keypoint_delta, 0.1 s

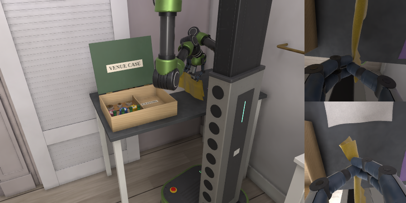R 190 521 1418, 0 100 0, 91 0 40, 0, tips 0 0 140, 12 1 144, -12 8 144. L 254 521 1272, 1 100 0, 91 -1 41, 0, tips 0 -6 140, 12 -13 145, -12 -12 145. Base. Camera 715, -2 46 89, 100 4 0

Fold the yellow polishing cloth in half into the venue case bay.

R474484497500501499500501499t500518489i500482489m500485493 L474484497500501499500501499t500482488i500519491m500518492 B500500500
